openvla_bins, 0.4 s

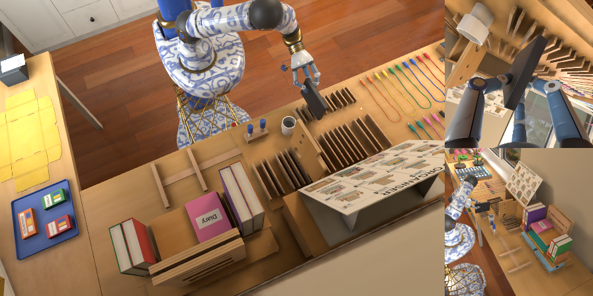R 352 -240 1188, 38 91 14, 91 -40 10, 9, tips 0 -19 146, 6 7 142, -7 7 142. Base. Camera 1129, -9 -42 -90

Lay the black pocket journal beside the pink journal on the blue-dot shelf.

128 125 121 128 128 128 0 128 128 127 130 128 130 126 127 129 128 128 128
